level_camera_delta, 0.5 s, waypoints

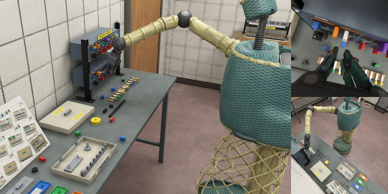R -223 806 1879, -33 94 12, 34 0 94, 19. Base. Camera 1851, 2 46 89, 100 -4 0

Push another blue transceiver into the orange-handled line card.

R500500500500500500481 B500500500
